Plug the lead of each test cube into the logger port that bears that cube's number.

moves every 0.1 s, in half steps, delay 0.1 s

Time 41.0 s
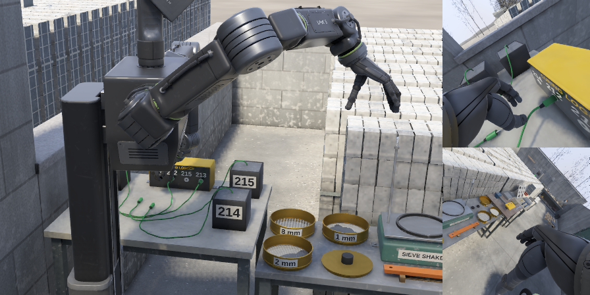C519 R584587570500600500600500497081t513490603i518589604m503590605r489590602l476588586e512543512 L449702744504598520598500481023t512478604i519443605m505443605r491467555l482467550e470587727

L460506389472502507500
L461516395478502506500
L468524410483502503500
L475530431
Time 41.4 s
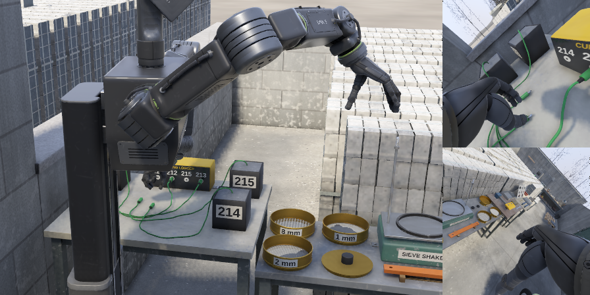C519 R584587570500600500600500497081t513490603i518589604m503590605r489590602l476588586e512543512 L442703726500600504598500479023t512478604i519443605m505443605r491467555l482467550e469587727

L483524454
L491516475
hold
hold
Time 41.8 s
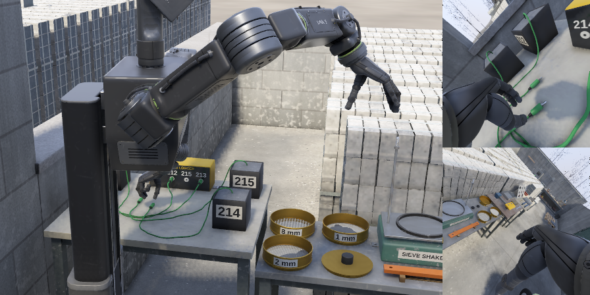C519 R584587570500600500600500497081t513490603i518589604m503590605r489590602l476588586e512543512 L439707717500600500598500479023t512478604i519443605m505443605r491467555l482467550e467593727

hold
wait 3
L499514510
L502530520
L501540522
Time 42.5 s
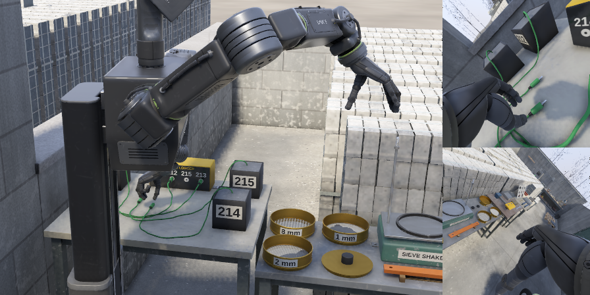C519 R584587570500600500600500497081t513490603i518589604m503590605r489590602l476588586e512543512 L439708717500600500598500479023t512478604i519443605m505443605r491467555l482467550e467594727

L500540516t501498500i500503500m500503500
L500538509t501495500i500505500m500505500
L499534503m500505500
L499524498t500496500i500505500m500505500
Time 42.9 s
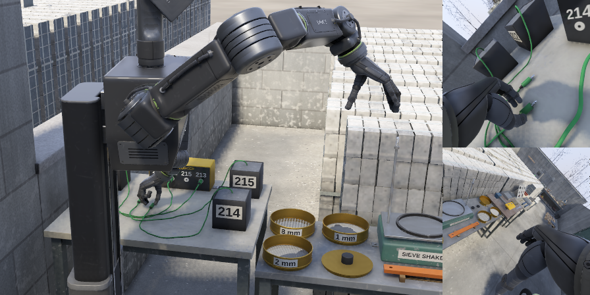C519 R584587570500600500600500497081t513490603i518589604m503590605r489590602l476588586e512543512 L439715720500600500598500479018t513476604i519446605m505445605r491467555l482467550e465600727

Lt500496500i500505500m500505500
L499504498i500505500m500505500
Li500506500m500506500
Lt499500500m500500499
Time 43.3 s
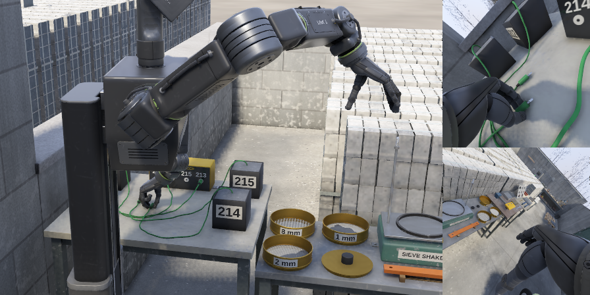C519 R584587570500600500600500497081t513490603i518589604m503590605r489590602l476588586e512543512 L439718720500600500598500479011t513474605i520450606m505451606r491467555l482467550e464602726

Lt500492498i500504498m500503498
Lt501485495i499506497m499505497r500499498l500500498
Lt502480493i498508496m499508496r500500497
Lt502482494l501500498
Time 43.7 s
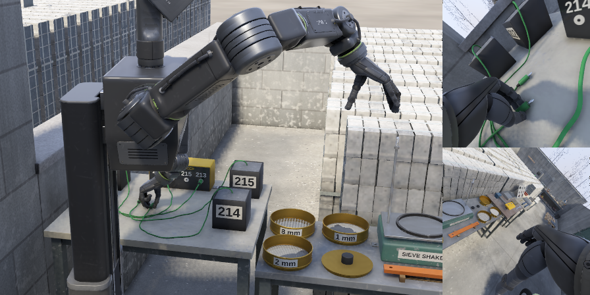C519 R584587570500600500600500497081t513490603i518589604m503590605r489590602l476588586e512543512 L439718720500600500598500479009t513473605i520452606m505452605r491466554l482467549e464602726

Lr500500498l501499498
Li499509497r500500498
hold
Lr500500498l500500498
hold
L498490501
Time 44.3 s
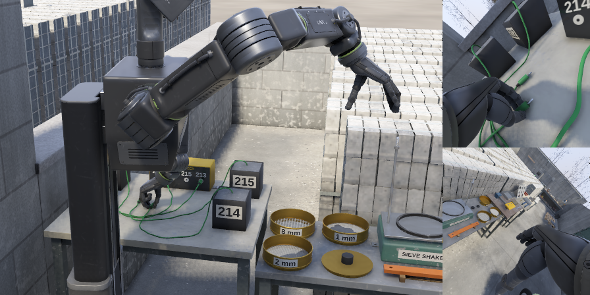C519 R584587570500600500600500497081t513490603i518589604m503590605r489590602l476588586e512543512 L439718720500600500598500479008t513472604i520452605m505452605r492466550l482466546e464602726

L498466504m500508497r500499498l500500498
L495440524
L491424553
L488430588
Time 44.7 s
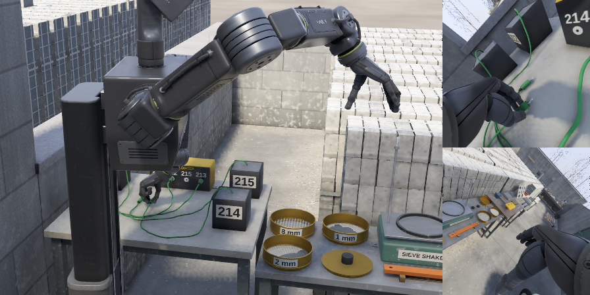C519 R584587571500600500600500497081t513490603i518589604m503590605r489590602l476588586e512543512 L439712723500600500598500479008t513472605i520452606m505452605r492466548l482466544e465598727

L485450615
L485478628r500499499l500499499
L491506627
L498522609
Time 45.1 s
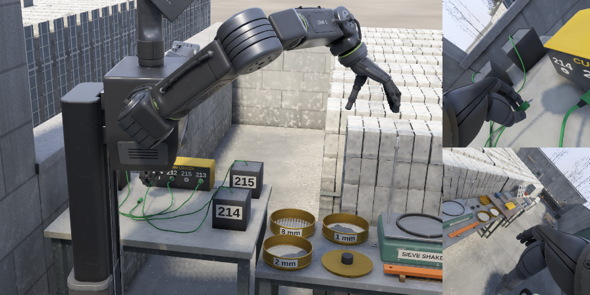C519 R584587570500600500600500497081t513490603i518589604m503590605r489590602l476588586e512543512 L437704738500600500598500479008t513472605i520452606m505452605r492465548l482466543e469588727

L503526583
L506520554
hold
hold
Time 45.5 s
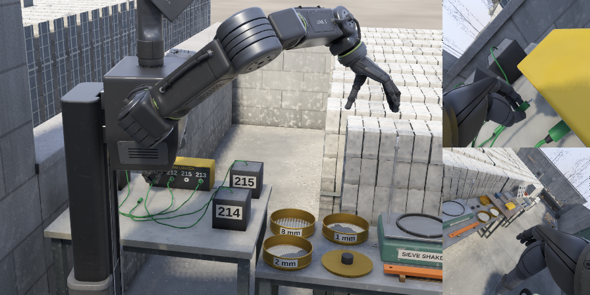C519 R584587570500600500600500497081t513490603i518589604m503590605r489590602l476588586e512543512 L438709755500600499598500479008t513472605i520452606m505452605r492465547l481465543e467594727

L498500501
hold
hold
hold
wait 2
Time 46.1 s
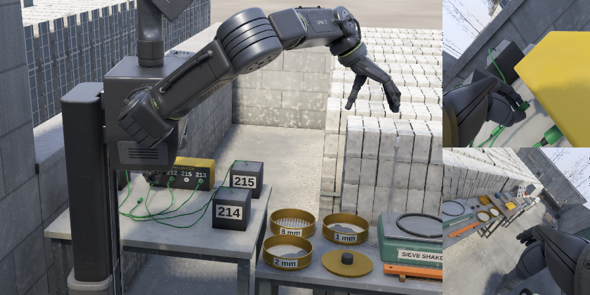C519 R584587570500600500600500497081t513490603i518589604m503590605r489590602l476588586e512543512 L438709756500600500598500479008t513472605i520452606m505452605r492465547l481465543e466595727

L498498505
L498498513
L500500516
L500500516500498500500
L501498513
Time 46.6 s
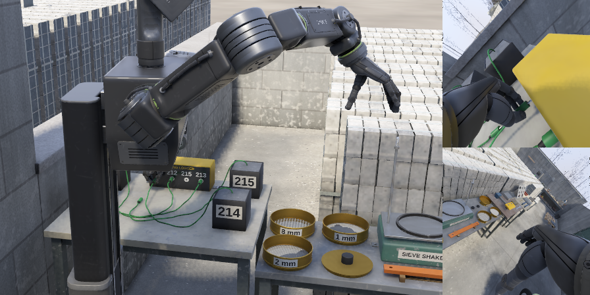C519 R584587570500600500600500497081t513490603i518589604m503590605r489590602l476588586e512543512 L438709758500600500598500479008t513472605i520452606m505452605r492465547l481465543e466595727

L501498513
hold
hold
Lt504483494r500499500
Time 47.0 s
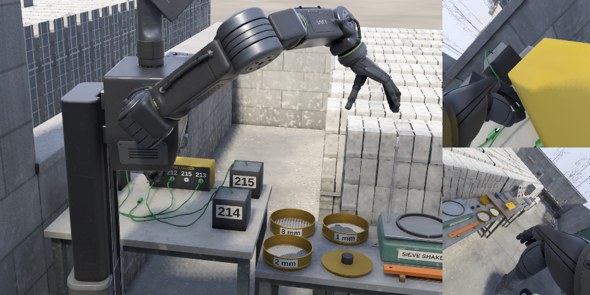C519 R584587570500600500600500497081t513490603i518589604m503590605r489590602l476588586e512543512 L438709760500600499598500480008t513472605i520452605m505452606r492465547l481465543e466596727

hold
hold
L499498507502498499500t505475489i497513495m499512494
L501498513t505469485i496516493m499515492
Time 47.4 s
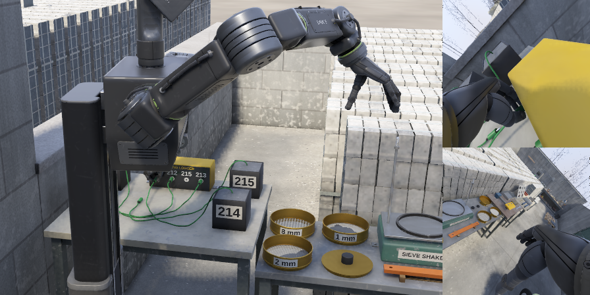C519 R584587570500600500600500497081t513490603i518589604m503590605r489590602l476588586e512543512 L438709760500600500598500479008t513472605i520452605m505452606r492464547l481465542e466596727

L503498517t506468484
L504498519t507468483m500516491
L502498515
hold
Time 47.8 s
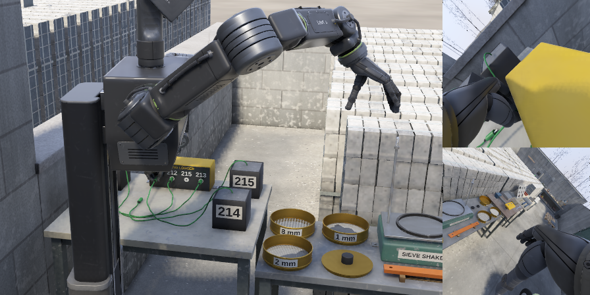C519 R584587570500600500600500497081t513490603i518589604m503590605r489590602l476588586e512543512 L439709762500600500598500480007t510472604i515452605m503452605r492464547l481465542e465597727

L499498507500500500500
hold
hold
hold
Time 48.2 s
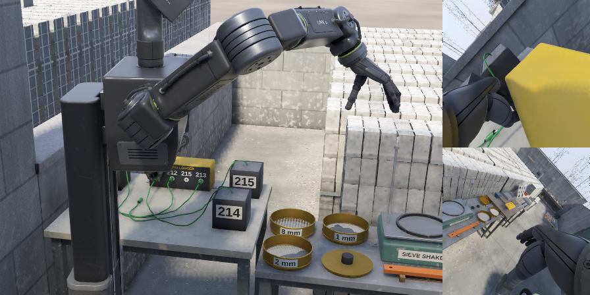C519 R584587570500600500600500497081t513490603i518589604m503590605r489590602l476588586e512543512 L439709762500600499598500480006t510471604i515453605m505452605r492464547l481465542e465597727

L499498503t505483494i502509497m500508496
L497498499t500501500i500501500m500501500
L496498498i499499500m500499500
L498500497502500499500t500501500i499498500m500498500
L497500490511500499500t501500500i499498500m500498500
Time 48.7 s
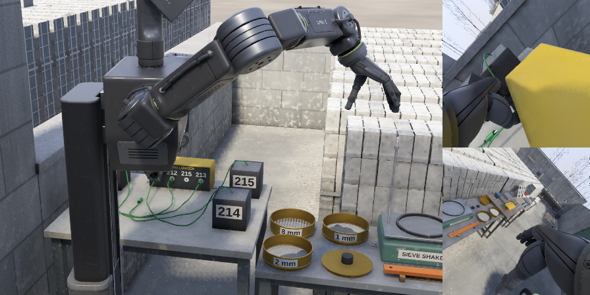C519 R584587570500600500600500497081t513490603i518589604m503590605r489590602l476588586e512543512 L439709762500600500598500480011t509475604i515451606m505451606r492464547l481465542e465597727

L495500482521498497500t501501500i499497500m500497500
L493500476529498495500t502503500i501495500m500495500r500500502l500500501
L494500473533498493500t502503500i503496500r500501503l501502504
L494502473533498493500t502501500i503497500r500503504l500501503
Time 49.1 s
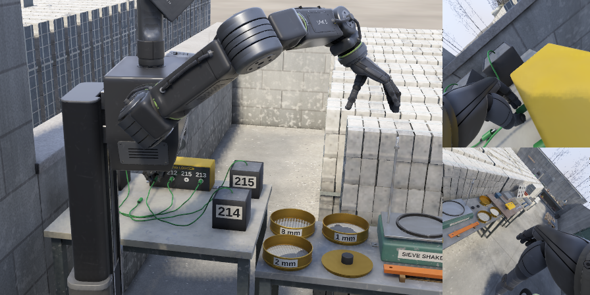C519 R584587570500600500600500497081t513490603i518589604m503590605r489590602l476588586e512543512 L438709760501599512598501481017t511477605i515447605m505447606r492464548l481465543e466596727

L496502477530498492500t502495500i504503500m501504500r500502507l501501506
L498502485522500494500t501494500i503505500m501506500
Lt501494500i502505500m500506500
Lt500495500i500506500m500506500
